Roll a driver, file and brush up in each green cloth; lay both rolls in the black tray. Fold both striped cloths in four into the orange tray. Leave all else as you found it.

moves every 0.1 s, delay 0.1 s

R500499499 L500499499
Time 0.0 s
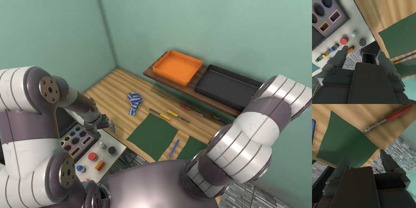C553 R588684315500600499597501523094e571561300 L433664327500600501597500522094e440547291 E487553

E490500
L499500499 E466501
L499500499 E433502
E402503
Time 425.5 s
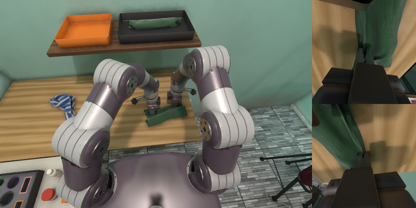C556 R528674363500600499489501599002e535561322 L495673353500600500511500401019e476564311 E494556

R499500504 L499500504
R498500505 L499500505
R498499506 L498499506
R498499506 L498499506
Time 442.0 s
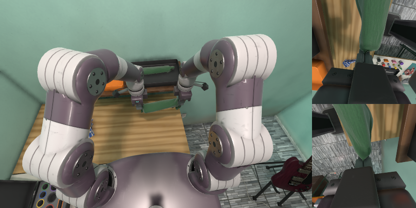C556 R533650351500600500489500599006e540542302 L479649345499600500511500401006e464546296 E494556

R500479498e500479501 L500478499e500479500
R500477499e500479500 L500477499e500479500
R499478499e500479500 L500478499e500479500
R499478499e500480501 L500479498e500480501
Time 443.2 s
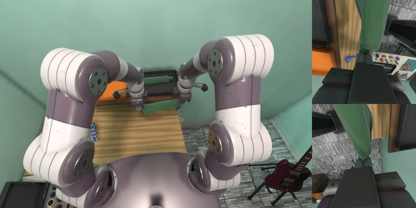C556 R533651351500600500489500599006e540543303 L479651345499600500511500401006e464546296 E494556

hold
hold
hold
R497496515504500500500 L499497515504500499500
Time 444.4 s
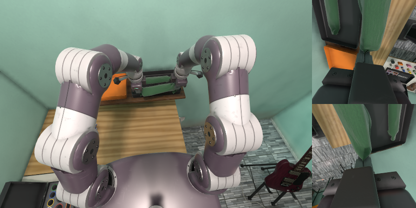C556 R530649381498597524489476596006e538549313 L476648375498597523511524403006e464552306 E494556

R496500528507500501500 L497501528507500500500
R497502525506500501500 L498503525506500501500
R497504521505500500500 L498505520505500501500
R498507514504500500500 L499508514504500500500
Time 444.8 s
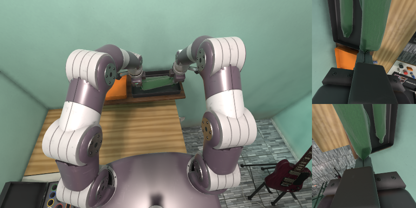C556 R529650392497595532489468594006e538553318 L475650386497595531510531406006e464557311 E494556

R498510508 L499511508
R499513503 L500513503
R499515500 L500515500
R499516500500500500500 L500515500
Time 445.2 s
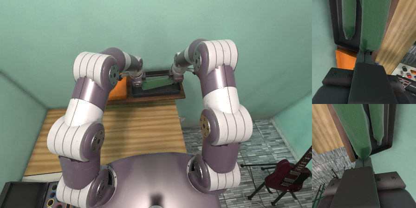C556 R528657395497594533489467594006e537557322 L475656389497594533511533406006e464561314 E494556

R499516502 L500516502499500500500
R499517504499500500500 L500517505
R498517507 L499518507
R498517509499500500500 L499517508500500499500
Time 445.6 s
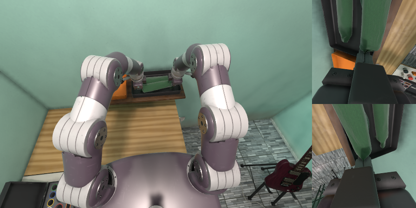C556 R528665397497595532489468594006e537563327 L474664391496595532511532406006e465567319 E494556

R498516509 L499516508499500499500
R498514508499500500500 L499514509
R498512508 L499512508499501500500
R498510508 L499510507
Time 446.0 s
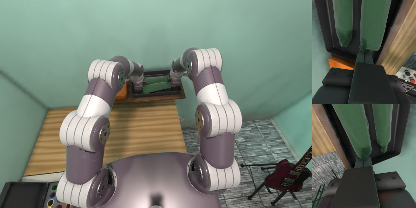C556 R527672402497595530489470595006e536570332 L474671396497596529510530405006e465575323 E494556

R498508507500500501500 L500509507
R499507506 L500507506500500499500
R499505505500500500500 L500505505
R498502503 L499502504
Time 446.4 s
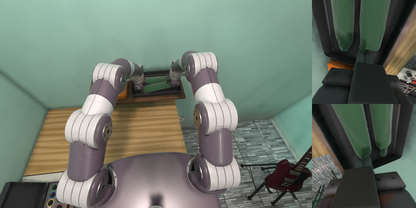C556 R527676405497596529490471595006e536575335 L474675399498596529510529405006e465580326 E494556

R498500501500500500500 L499501501
R499499499
hold
hold
hold
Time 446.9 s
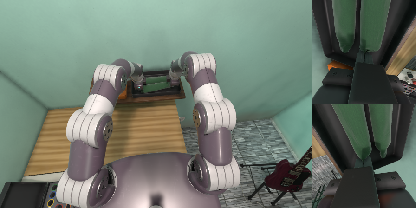C556 R527676406497596529490471595006e536576335 L474676400498596529510529405006e464580327 E494556

hold
R499499499 L500499499
R499500499500500500505 L500500499500500500503
hold
R499498498500500500504 L500499498500500500507
hold
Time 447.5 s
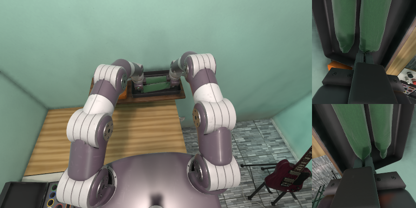C556 R527677406497596529490471595016e536576335 L474676400498596529510529405016e465581327 E494556

R500498498500500500508 L500498498500500500508
R500498499
R500497499500500500508 L499497499500500500508
L499497499
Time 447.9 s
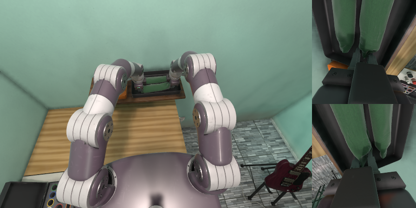C556 R527676406497596529490471595032e536576335 L474676400497596529510529405032e465580327 E494556

R500496498501500500503 L499496498501500500503
R502491497 L498491496
R504485495501500500503 L497485495501500500503
R504482494 L496483494501500500500
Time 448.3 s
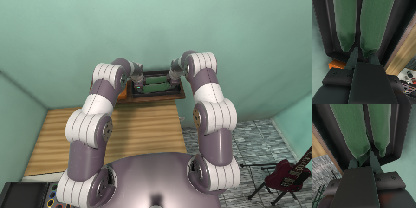C556 R528673405497595530490470595038e536573333 L473673399497595530510530405038e464577325 E494556

R505481494501500500506 L495482493501500500506
R506479492502500500500 L495479490501500500500
R506477489502500500506 L495476488502500500506
R506475487502500500500 L495475487502500501500
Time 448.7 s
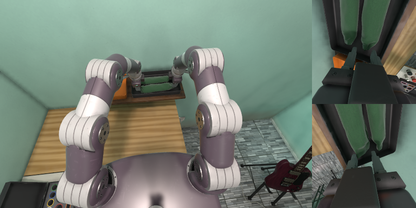C556 R530665402497595532490468594050e538565328 L471664396498595532510532406050e463568320 E494556

R506477487502500500500 L495476487502500501500
R504486492 L497485491
R501495497
hold
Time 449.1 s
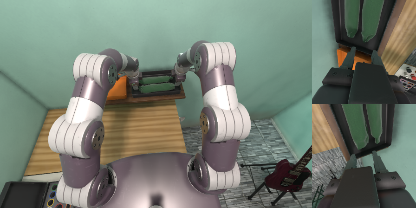C556 R532657399497594535490465593050e539560325 L470656393497594534510535407050e462563317 E494556

R499500501
hold
hold
R500497496 L501498496
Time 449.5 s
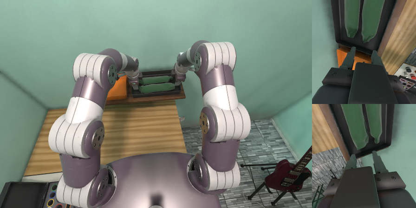C556 R532658399497594534490466593050e539560324 L470657392497594534510534406050e462563316 E494556

L501498496
hold
L499499499
hold
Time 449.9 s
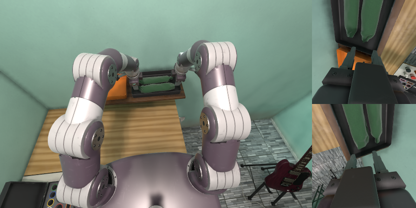C556 R532657399497594534490466593050e539559325 L470657392497594534510534407050e462562316 E494556

R499499498
R499498486498500500497 L497498486498500500496
R499497466494500500500 L493497465495500499500
R499495451492500500500 L489496451492500499497
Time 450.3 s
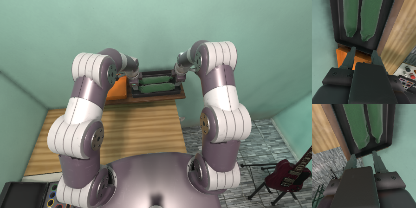C556 R532657394497595532490468594050e539556320 L469657387497595532510532406046e461559312 E494556

R499495446491500499500 L488496445491500499500
R500496447490500499500 L488496446491500499496
R500497448489500499493 L488497447490500499500
R497501457491500499491 L485500457491496499500
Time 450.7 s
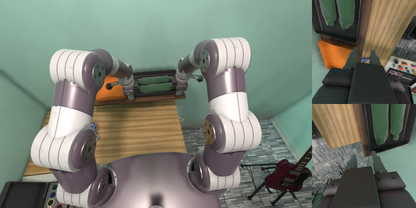C556 R532655373498598520490480597040e540548312 L464655366499598520511520403040e458550303 E494556

R492507470493500500500 L479504473494489499500
R489510479495500500500 L474506484496484499497
R488510481496500499500 L472507486496483499500
R487510481496500499496 L472507486497483499500
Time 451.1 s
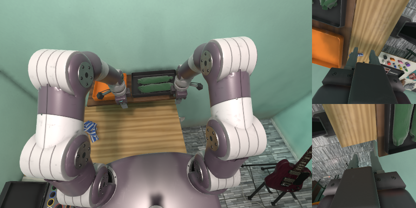C556 R529658360499599511490489599038e537548309 L455657354498599511528511405037e452549301 E494556

R488511480496500500500 L473507485497483499500
R488511480496500500500 L473506485497483499497
R489510480496500500500 L474506485497483499500
R489510481496500500496 L474507486497483499500
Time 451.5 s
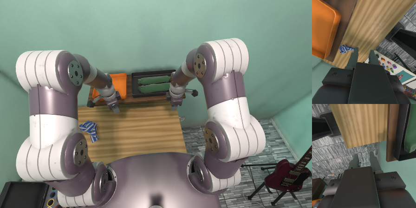C556 R523663352500600505490495599034e534549310 L443661348499600506552506415034e447549301 E494556

R488510482496500500500 L474507486497484499500
R489510484 L474507486497484499496
R490509489 L474507486497483499500
R491509493 L472508488498483500500
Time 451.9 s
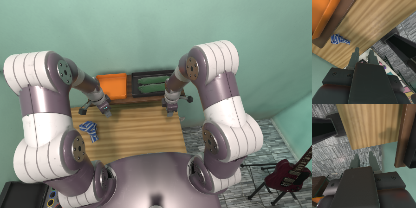C556 R519668345500600500490500599030e530551310 L431664342500600501572501431030e440551301 E494556

R492509495 L470511491499483500500
R492508494499500501497 L468514493500483500500
R491508494 L468514494500484501500
R491509494500500500500 L468514494500484501497
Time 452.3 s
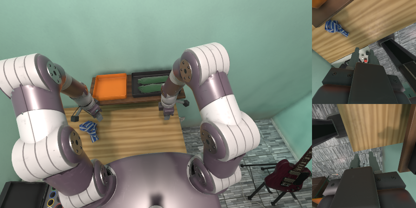C556 R515672343499600500490500599027e527554312 L417670339501600500588499452030e431555303 E494556

R492509494 L467514494500483501500
R492508495 L467514494500483501500
R492508495 L468514494500483501500
R492508494500500500497 L468514494500483501500
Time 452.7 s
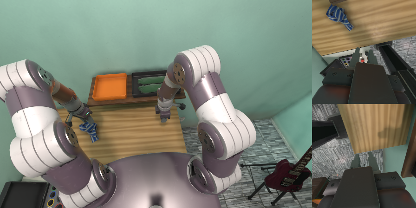C556 R511676341500600500490500599027e524557313 L402677336501600500597499477027e421561304 E494556

R492508494 L468514494500484501500
R494506495 L468514494500484501497
R498503497 L468514494500483501500
L475510495500487501500
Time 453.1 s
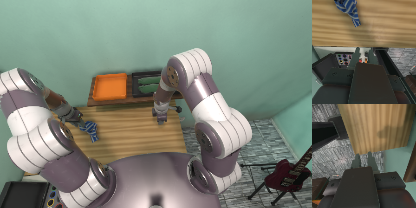C556 R507680339500600500490500599024e521559314 L388683334501600500600499502024e411569304 E494556

L489504498
hold
L502498499500500501500
L502498499
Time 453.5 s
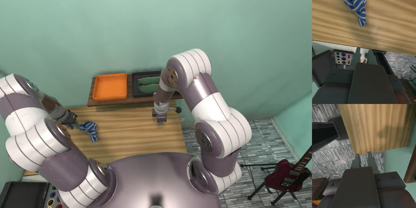C556 R508680339500600500490500599024e521559314 L383686333501600500599499511024e409570304 E494556

hold
hold
hold
hold
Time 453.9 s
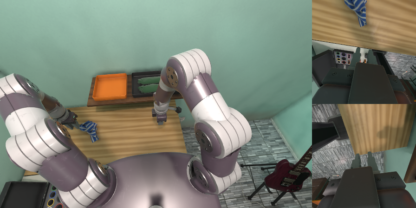C556 R507680339500600500490500599024e521559314 L383685333500600500599500511024e409570304 E494556

R503500500 L502499500
L503499501
R502500500
hold
